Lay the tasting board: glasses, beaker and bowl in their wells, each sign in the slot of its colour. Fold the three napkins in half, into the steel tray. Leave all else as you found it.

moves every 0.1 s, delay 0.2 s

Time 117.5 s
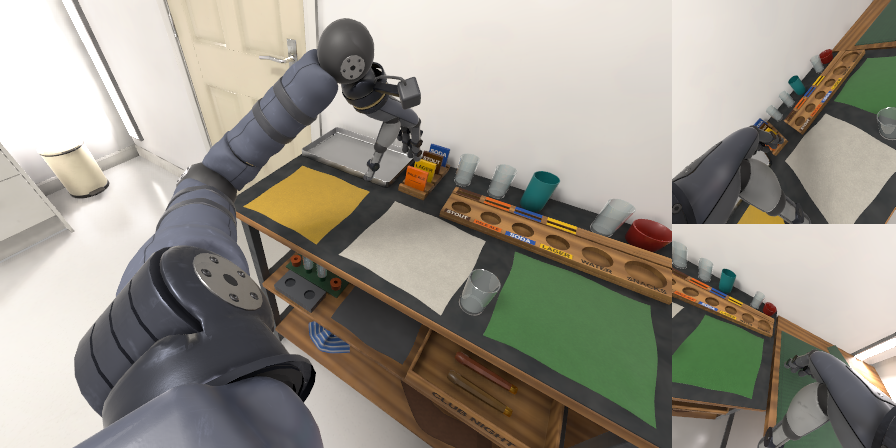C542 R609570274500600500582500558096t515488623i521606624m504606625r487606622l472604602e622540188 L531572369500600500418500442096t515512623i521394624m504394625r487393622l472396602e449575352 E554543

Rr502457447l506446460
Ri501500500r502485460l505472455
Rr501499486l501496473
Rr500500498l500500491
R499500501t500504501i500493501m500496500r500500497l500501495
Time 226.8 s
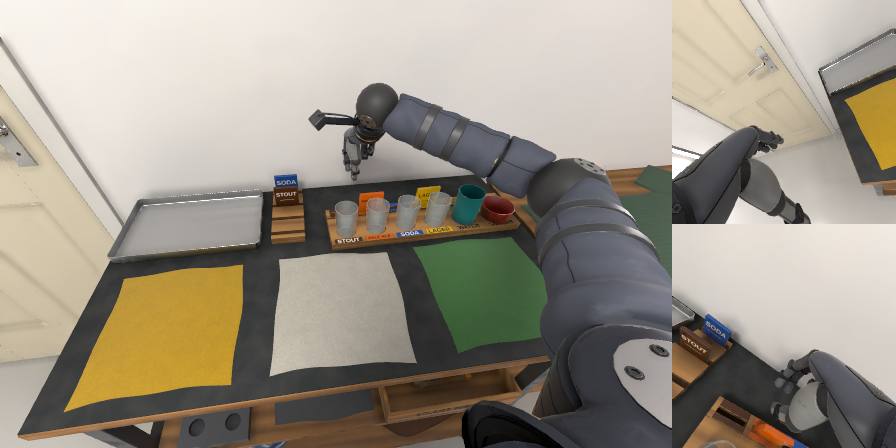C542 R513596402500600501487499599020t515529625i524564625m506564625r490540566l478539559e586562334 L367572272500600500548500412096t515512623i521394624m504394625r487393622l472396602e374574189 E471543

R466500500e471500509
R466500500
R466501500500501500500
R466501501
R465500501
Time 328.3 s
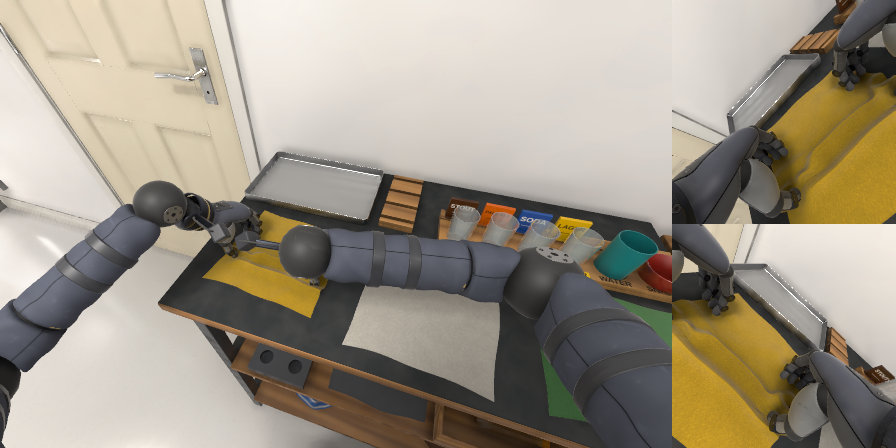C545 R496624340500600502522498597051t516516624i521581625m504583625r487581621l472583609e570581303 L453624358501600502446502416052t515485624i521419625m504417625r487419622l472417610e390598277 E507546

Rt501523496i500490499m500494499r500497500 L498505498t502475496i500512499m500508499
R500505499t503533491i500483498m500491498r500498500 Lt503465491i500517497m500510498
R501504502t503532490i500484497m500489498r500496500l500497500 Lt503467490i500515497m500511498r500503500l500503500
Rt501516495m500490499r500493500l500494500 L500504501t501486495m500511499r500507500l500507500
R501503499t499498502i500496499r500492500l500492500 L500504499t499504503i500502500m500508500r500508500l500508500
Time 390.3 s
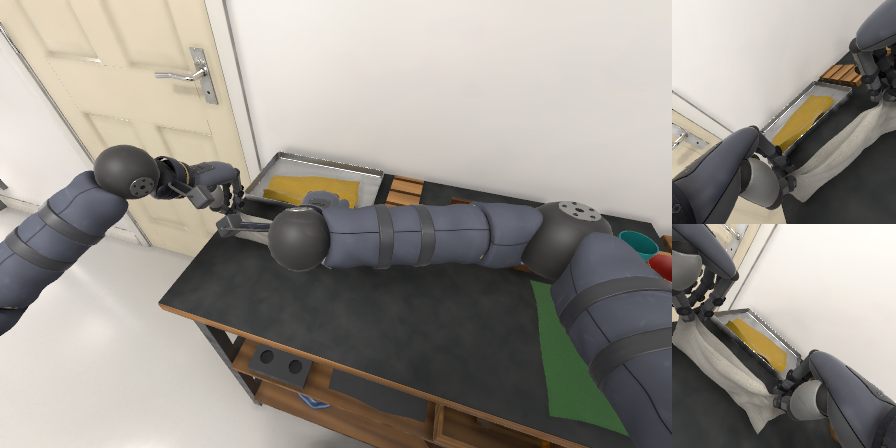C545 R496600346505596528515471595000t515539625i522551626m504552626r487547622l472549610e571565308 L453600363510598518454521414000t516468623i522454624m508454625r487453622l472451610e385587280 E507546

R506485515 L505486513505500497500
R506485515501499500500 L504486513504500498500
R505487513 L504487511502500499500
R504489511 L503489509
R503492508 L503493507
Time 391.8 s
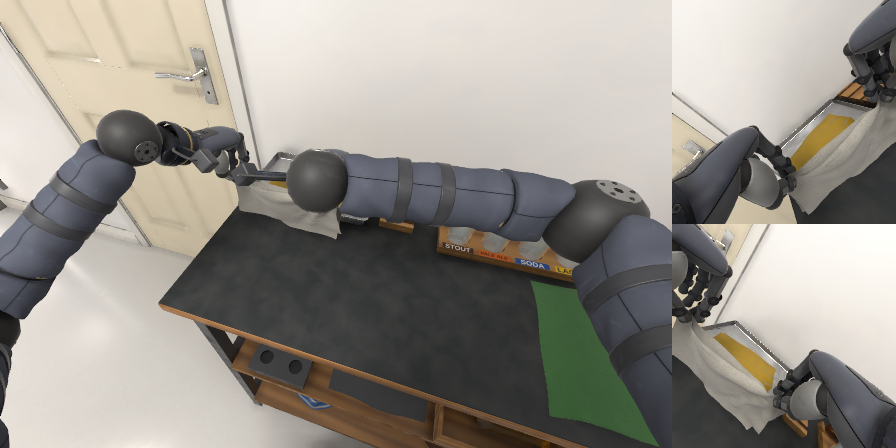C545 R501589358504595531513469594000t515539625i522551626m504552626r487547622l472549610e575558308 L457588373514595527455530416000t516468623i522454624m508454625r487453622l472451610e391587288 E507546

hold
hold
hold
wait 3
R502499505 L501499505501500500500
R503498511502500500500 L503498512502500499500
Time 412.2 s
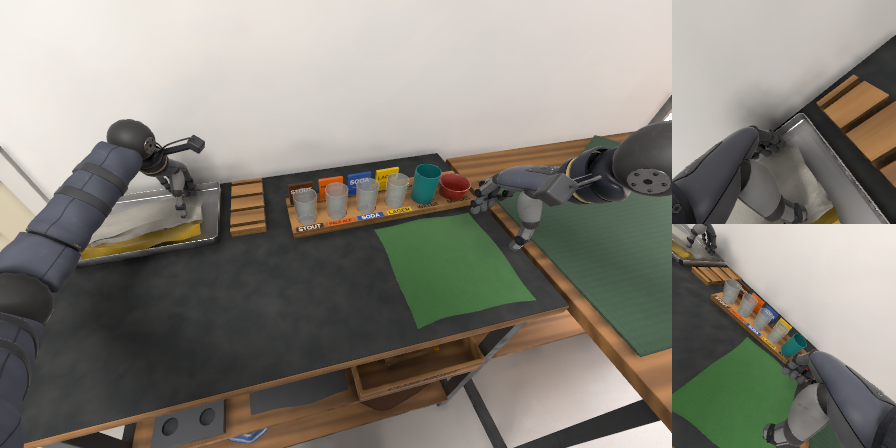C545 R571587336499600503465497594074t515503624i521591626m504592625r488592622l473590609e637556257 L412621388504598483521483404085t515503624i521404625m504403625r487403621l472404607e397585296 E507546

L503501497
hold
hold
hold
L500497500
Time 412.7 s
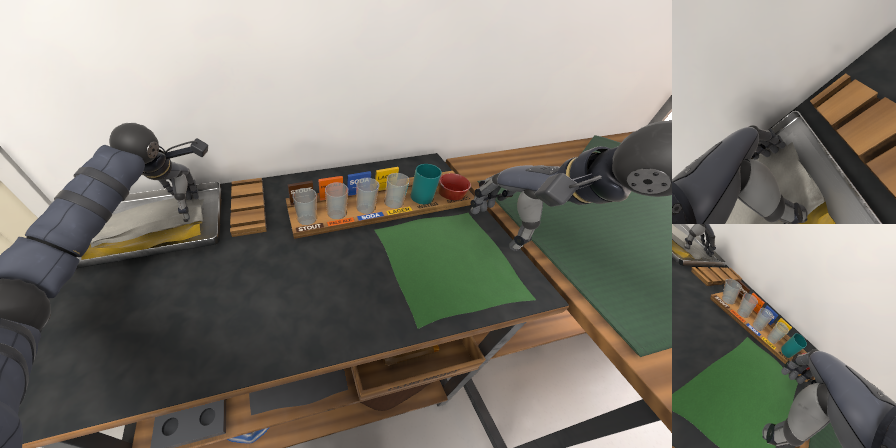C545 R571587336499600503465497594074t515503624i521591626m504592625r488592622l473590609e637556257 L414621386504598483521483404084t515503624i521404625m504403625r487403621l472404607e396586295 E507546

L500493499
L500488499
L500485498
L498483495502500500500
L496482492503501501500
L493483489504501501500
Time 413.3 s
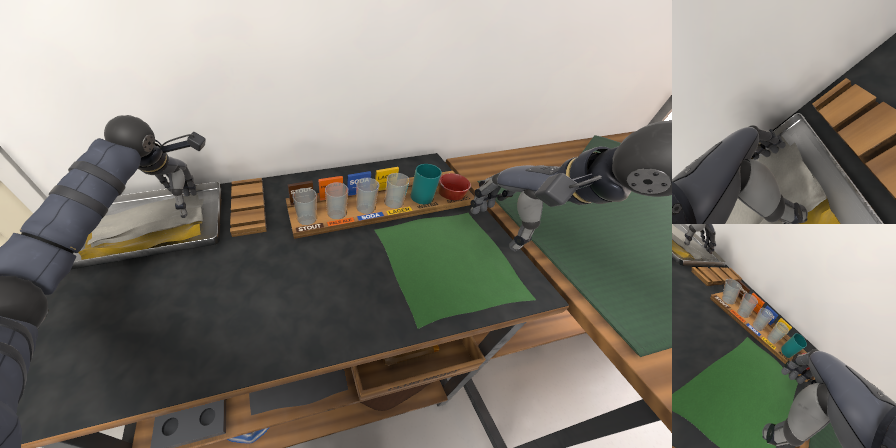C545 R571587336499600503465497594074t515503624i521591626m504592625r488592622l473590609e637556257 L414617386504598483521483404084t515503624i521404625m504403625r487403621l472404607e396585295 E507546

L491485488505502501500
L491488488504502501500
L492489490503501500500
L494492492502500500500
L496495494502501500500
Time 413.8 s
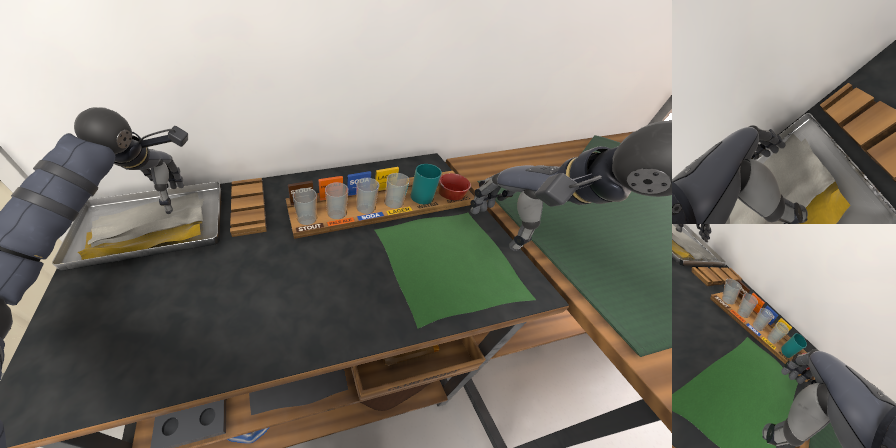C545 R571587336499600503465497594074t515503624i521591626m504592625r488592622l473590609e637556257 L410608380502600491519490402084t515503624i521404625m504403625r487403621l472404607e389583289 E507546

L498497497
L500499499500500500500
hold
hold
hold
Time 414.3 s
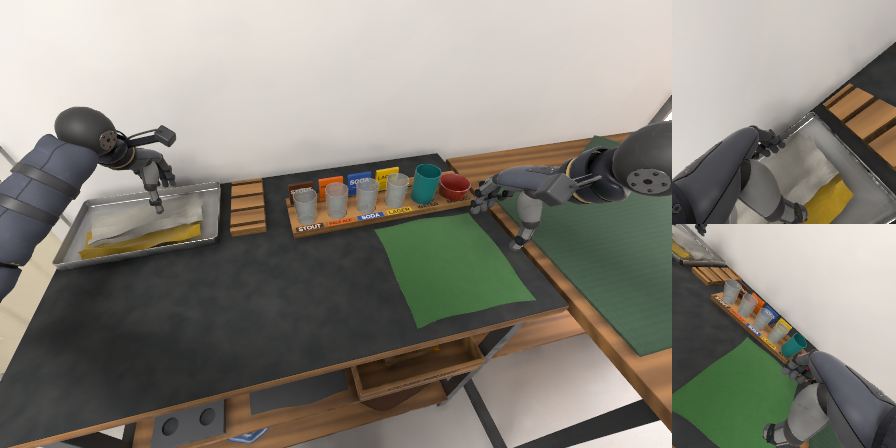C545 R571587336499600503465497594074t515503624i521591626m504592625r488592622l473590609e637556257 L408606378502600493518493402084t515503624i521404625m504403625r487403621l472404607e386582286 E507546

L500502502t500503500i500497500m500497500r500497500l500496498
L501505504t500509499i500493500m500490500r500494500l500492496
L502508506499499500500r500494500
L503510508i500494499r500494500l499494497
L503513510499499500500r500495500
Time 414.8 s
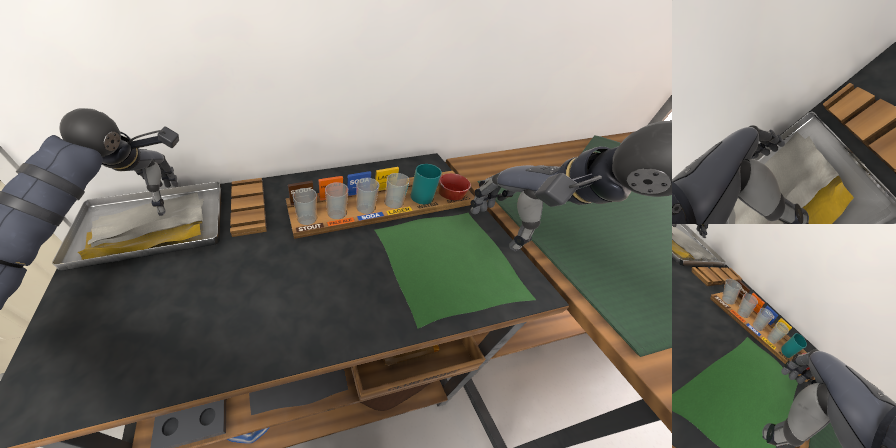C545 R571587336499600503465497594074t515503624i521591626m504592625r488592622l473590609e637556257 L409607379502600493519493402096t515509624i521398625m504397626r487399621l472400604e387583286 E507546

L504515511498499500500
L504516510498498500500
L503517508
L502516506
L501514503
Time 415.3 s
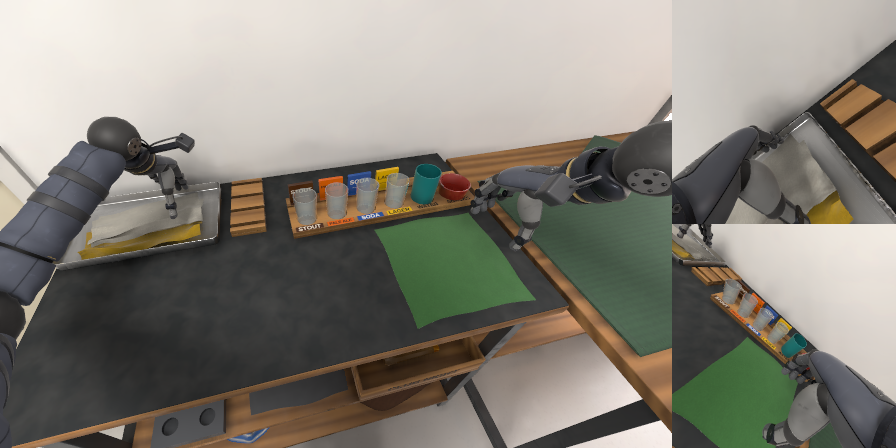C545 R571587336499600503465497594074t515503624i521591626m504592625r488592622l473590609e637556257 L411615384502599490521490403096t515512623i521394624m504394625r487393621l472396602e392585291 E507546

L500511501
L501508501
hold
L500501500
hold
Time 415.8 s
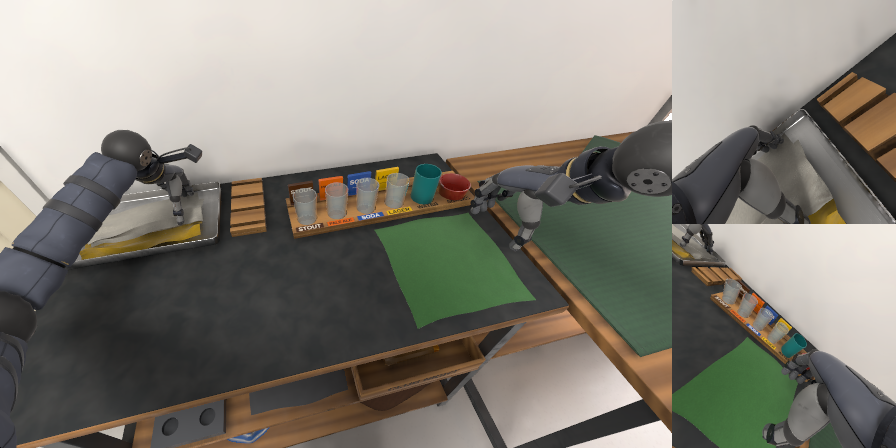C545 R571587336499600503465497594074t515503624i521591626m504592625r488592622l473590609e637556257 L411621386502599490521490403096t515512623i521394624m504394625r487393621l472396602e394588291 E507546

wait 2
L500501500
hold
L500501500
L500501500
L501502499
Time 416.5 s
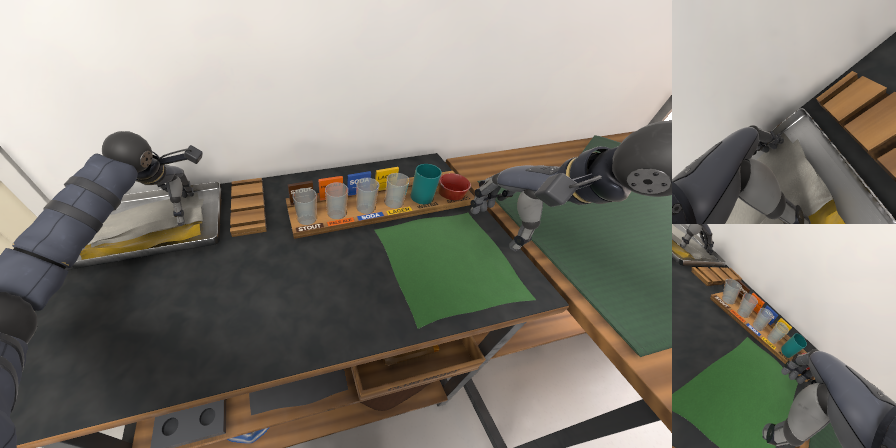C545 R571587336499600503465497594074t515503624i521591626m504592625r488592622l473590609e637556257 L411622386502599490521490403096t515512623i521394624m504394625r487393621l472396602e394588291 E507546

hold
L500501500
L499502500
L500502500
hold
L501503499
L501503498m500501500
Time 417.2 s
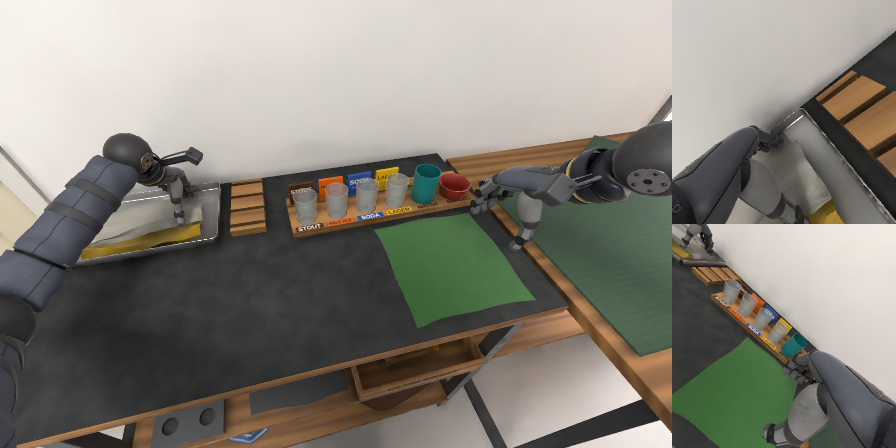C545 R571587336499600503465497594074t515503624i521591626m504592625r488592622l473590609e637556257 L411622386502600491521490403096t515512623i521394624m504393625r487393621l472396602e393588291 E507546

L502503497
L503503496
L504503495
L505503494
L505503494
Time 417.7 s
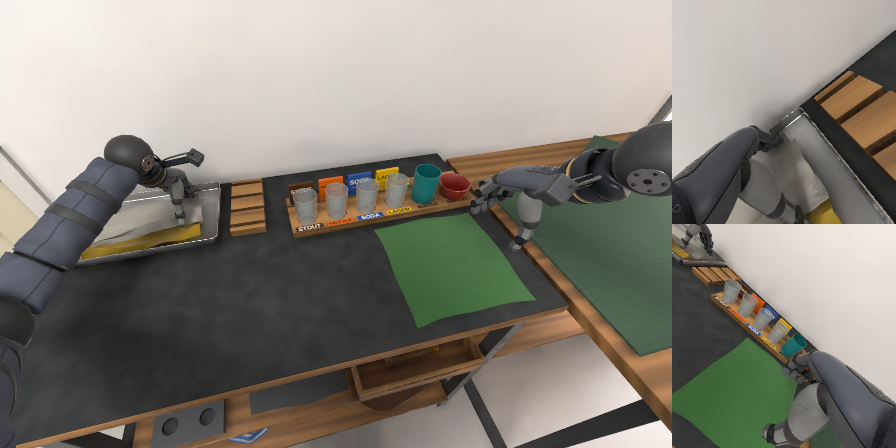C545 R571587336499600503465497594074t515503624i521591626m504592625r488592622l473590609e637556257 L412622385502600491521491403096t515512623i521394624m504393625r487393621l472396602e393589290 E507546

L503503495m501503501
L502503497
L502503497m501503502
hold
Lm501503501
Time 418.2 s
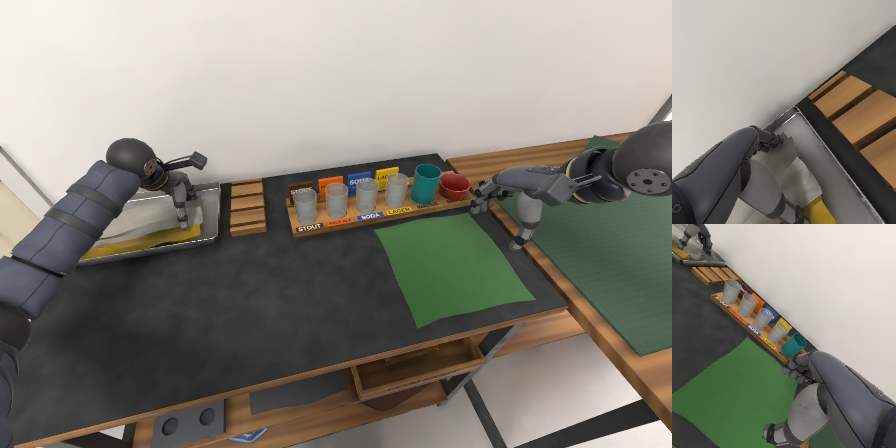C545 R571587336499600503465497594074t515503624i521591626m504592625r488592622l473590609e637556257 L414622383502600491521491403096t515512623i521394624m504393625r487393621l472396602e392589289 E507546

hold
Lm500504501
L500503499
R501501502 L500497499
R503503504 L500489498
R506505507 L500477498m500501500
R508506508 L502467497t500491501i500504501m500502499r500505500l501503502
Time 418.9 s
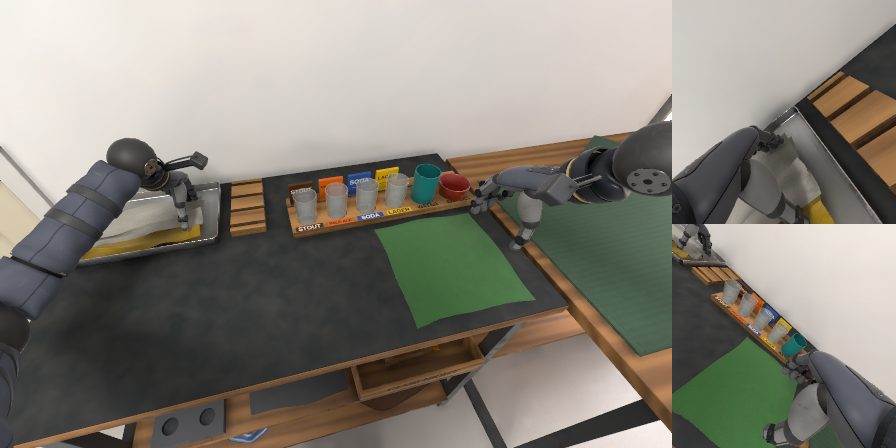C545 R571587336499600503465497594074t515503624i521591626m504592625r488592622l473590609e637556257 L415622382502600491521491403096t515512623i521394624m504395626r487393621l472396602e392589289 E507546

R510507510 L509463490t500490501i500512501m500509499r500513500l501509505
R511509511 L517466482t500491501i500512501m500510499
R512509512500499500500 L525474475t500493501i500505500m500504500r500505500l500508504
R511509512 L530482471500501500500t500495500i500504500m500505500r500504500l500502501
R511509512500499500500 L533489469501502500500t500491501m500502500l500502501
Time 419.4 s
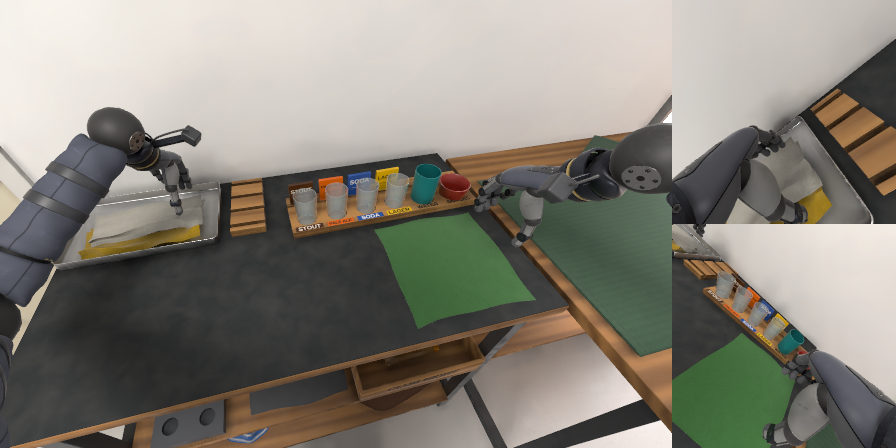C545 R576591341499600502465497594074t515503624i521591626m504592625r488592622l473590609e637557257 L418606377502600490521490403083t515503624i521405626m504404625r487404621l472403606e391585290 E507546

R511510511 L534492468501503499500t500498500m500503500
R510511511 L534492468501503499500t500491500i500504500m500502500
R509512511500499499500 L534491468501502500500t500503500i500500499m500501500
R508513511 L534492468500502500500i500499500e504500505
R507515510 L535492469500503500500e500491507
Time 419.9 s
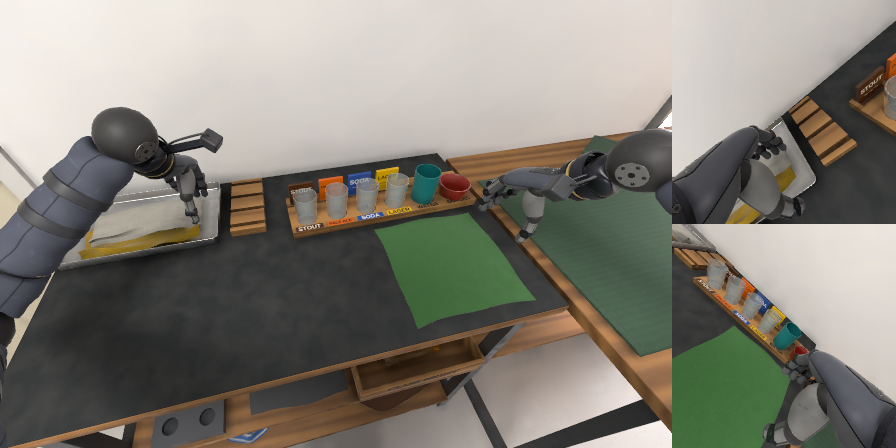C545 R582596347498600502464498593074t515503624i521591626m504592625r488592622l473590609e636559258 L436599361502600493518493402071t515495625i521410626m504408625r487407621l472407608e390586288 E507546

R506515509500499500500 L537493472501503500500e501484512
R506515508 L540495476501503500500e504481517
R504517507 L543498483501503500500e512481523
R502518507 L546500490e518482528
R501518506500499500500 L547503496501502499500e525481530
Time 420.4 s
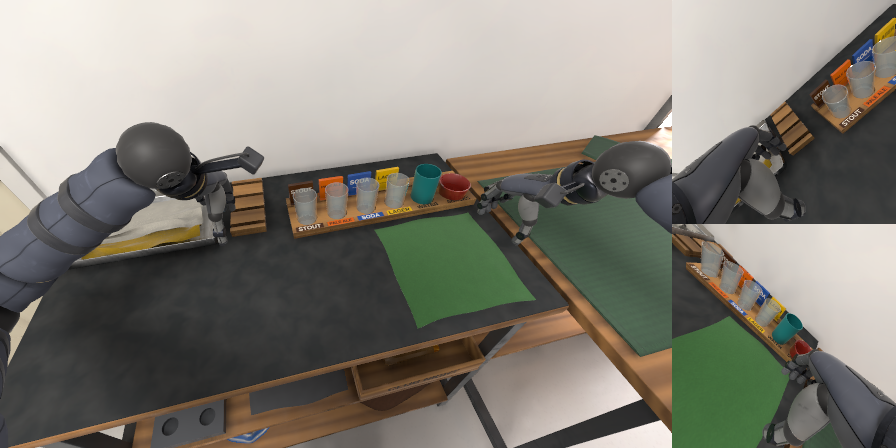C545 R586604353499600501462498592074t515503624i521591626m504592625r488592622l473590609e635562261 L455595345501600495513495401074t515498625i521408626m504409625r487407621l472407608e392581293 E507546

R501518505 L546505500501503499500e527482528
R501518505 L546505502501503500500e531485527
R500517505 L547505502501503500500e536489526
R500516504 L547505502502502500500e538494523
R500514503 L546505502502502500500e537492520
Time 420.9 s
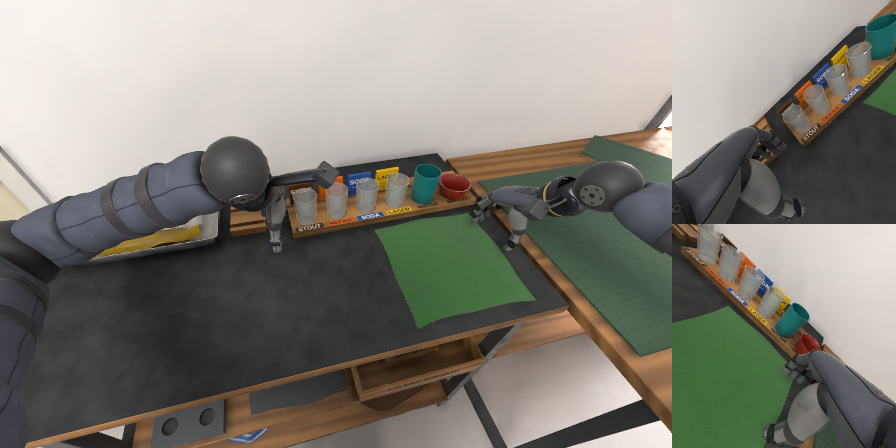C545 R586614356499600501461498592074t515503624i521591626m504592625r488592622l473590609e633566262 L480597343500600497509497400074t515498625i521409626m504409625r487407621l472407608e405571309 E507546

R501510503 L546505502501502499500e540492517
R500507502 L546505502e542498514
L547505502e545500512
R500501500 L547506502
L545508503
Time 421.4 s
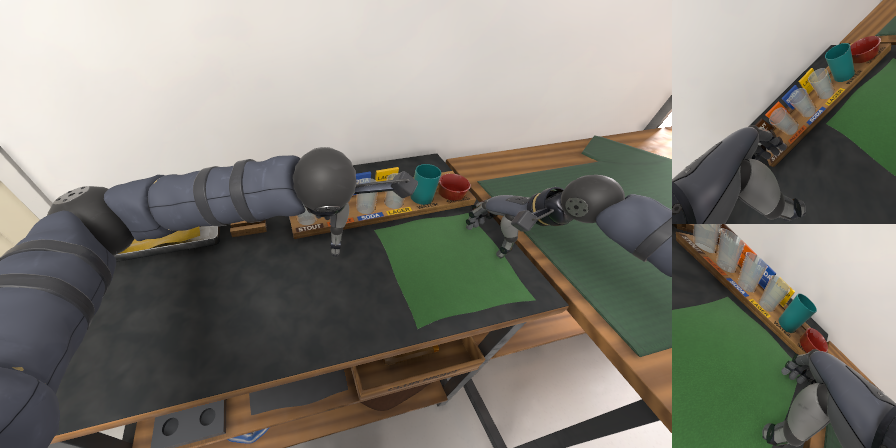C545 R587621358499600501461498592074t515503624i521591626m504592625r488592622l473590609e632568264 L506600344500600499506499400074t515498625i521409626m504409625r487407621l472407608e427568319 E507546

L544512503e541494504
L540521503e536494502
L535527504501500500500e531502499
L527530504e525512496
L520528504
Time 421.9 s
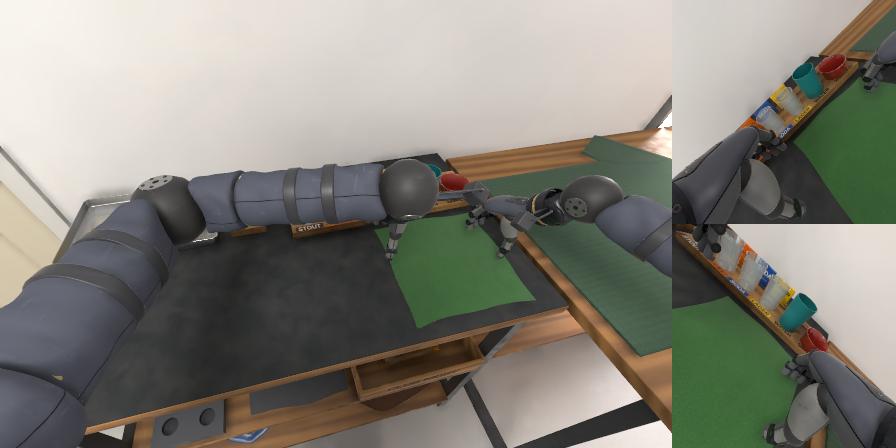C545 R587621358499600502461498592074t515503624i521591626m504592625r488592622l473590609e632568264 L530606346500600499506499400074t515498625i521409626m504409625r487407621l472407608e450567322 E507546

L514523502
L510516501
L505508501
hold
hold
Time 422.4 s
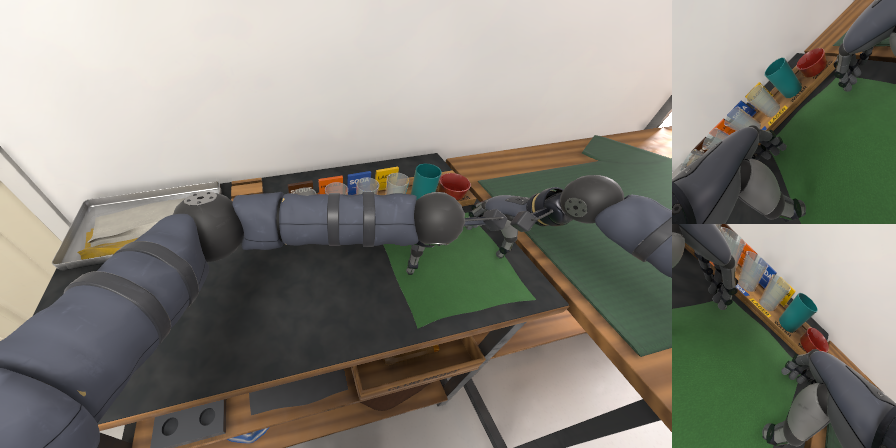C545 R587621358499600502461498592074t515503624i521591626m504592625r488592622l473590609e632568264 L541619347500600499506499400074t515498625i521409626m504409625r487407621l472407608e461572320 E507546

hold
R500501500 L499501500
L500502499
R500502499 L500503499
R501503499 L500504499
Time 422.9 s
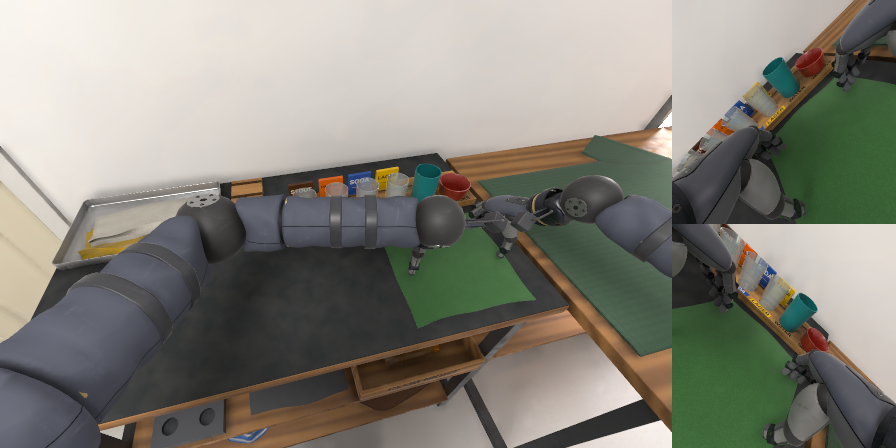C545 R587621358499600502461498592074t515503624i521591626m504592625r488592622l473590609e632568264 L541620347500600500506500400074t515498625i521409626m504409625r487407621l472407608e461573320 E507546

R501504499499500499500 L500505499
R501504499 L500505499501501500500
R500504499 L500504499
R501503499 L500504499
R501502499 L500503499
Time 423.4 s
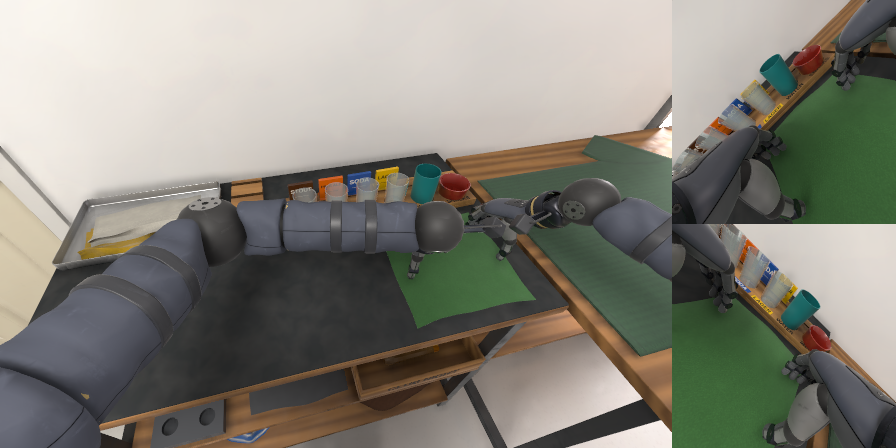C545 R587623357500600501461499592074t515503624i521591626m504592625r488592622l473590609e632569264 L541622347500600500505500400074t515498625i521409626m504409625r487407621l472407608e461574319 E507546

L500502499
R500501500
hold
L500500500
hold
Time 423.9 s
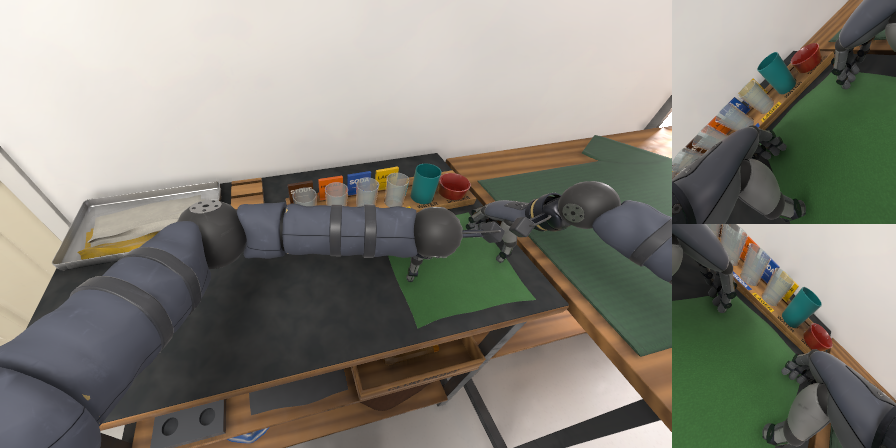C545 R587624357500600501461499592074t515503624i521591626m504592625r488592622l473590609e632569263 L541624347500600500505500400074t515498625i521409626m504409625r487407621l472407608e461575319 E507546

hold
R500501500 L500501500
R500503500 L500502500
R500504500 L500502500
R500505499
R500506499 L500502500t500497500i500502500m500501500r500506500l500505501
L500503500t501491500i500505500m500503500
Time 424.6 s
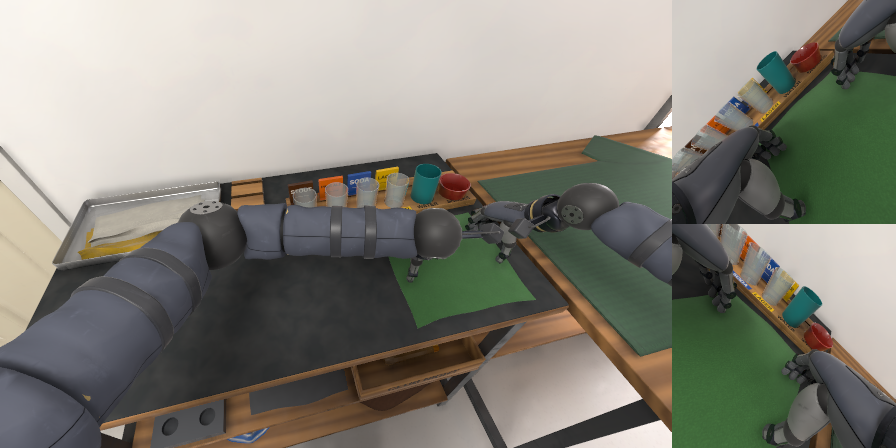C545 R587624358500600501461499592074t515502624i521591626m504591625r488592622l473590609e632569264 L541624347500600501505501400074t515498625i521409626m504408625r487407621l472407608e461575319 E507546

R500507499t501500501m501500500 Lt501484500i500509500m500505500l500504501
L500503501t501486500m500506500r500503500l500502500
R500506499 Lt501491500i500504500m500506500r500504500l500503500
Rt501503500i500498500m500498500r500497500l500501500 L500504502m500504500r500505500l500503500
Rt501511500i500495500m500497500r500494500l500498500 Lt500497500i500499500m500502500r500502500l500501500
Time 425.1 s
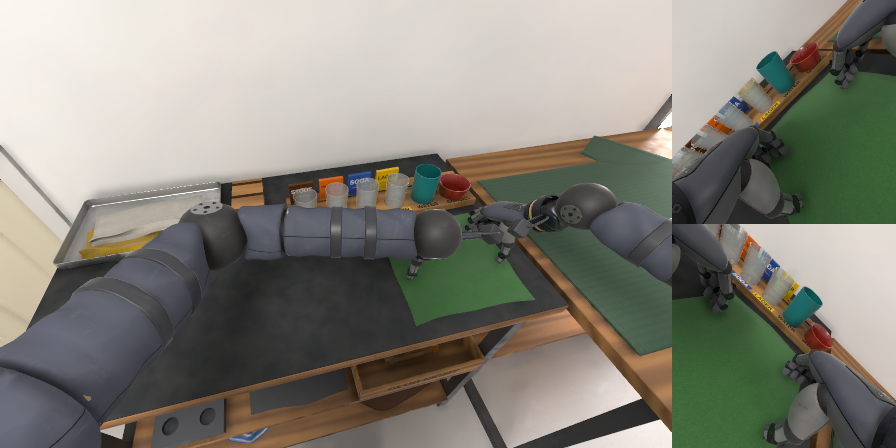C545 R587625358500600501461499592074t514502625i521591626m504591625r488592622l473590609e632570264 L542624347501600500505500400061t515491625i521417626m504412625r487414621l472413609e461575320 E507546

Rt502524499i500488500m500493500 Lt500501500i500496500m499500500r500497500l500497500
Rt503535496i500483500m500489500r500496500l500498500 Lt500504500i500494500m500499500r500494500l500495500
Rt503530497i500488500r500496500l499498500 Lm500498500r500494500l501498500
Rt502521497i500493499m500491499r500492500l500493500 Lt501505499
R500506501i500494498m500492499r500489500l499492500 Lt501503499m500499500r500502500l500502500
